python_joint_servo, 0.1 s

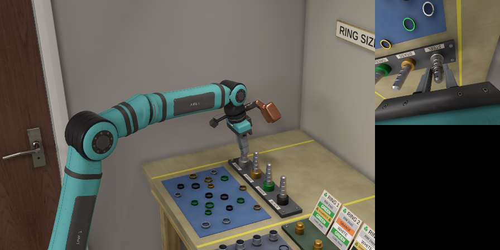R joints -21 15 84 -4 70 20, 805 268 84, 21 1 -98, -3 100 0, 28. Camera 71 -1310 999, 29 86 -43, 94 -33 -4
arm.servo_j([-0.366, 0.256, 1.460, -0.073, 1.226, 0.354])
arm.gripper.move(0.028)

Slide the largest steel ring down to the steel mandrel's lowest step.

arm.servo_j([-0.366, 0.260, 1.507, -0.075, 1.174, 0.358])
arm.gripper.move(0.018)
